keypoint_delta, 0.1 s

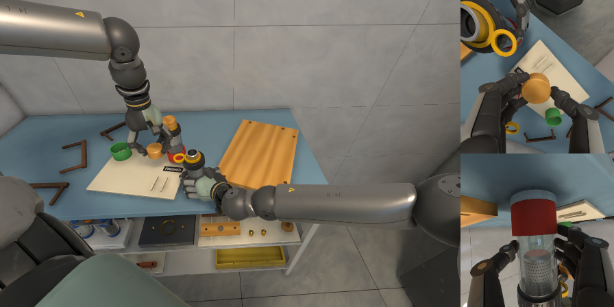R -112 509 438, -56 41 72, -79 0 -62, 54, tips 0 -38 145, 23 39 146, 0 34 146, -23 32 146. L -233 408 463, -1 100 1, -83 -1 -56, 43, tips 0 29 144, 23 -21 146, 0 -32 147, -23 -21 146. Base. Camera 1384, 0 68 73, 100 0 0

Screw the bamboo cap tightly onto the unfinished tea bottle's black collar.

R501500500487500491510500509t500533491i500485498m500480495r500480494 L552473490527500494477500503t500469488i500514495m500524494r500515495 B500500500
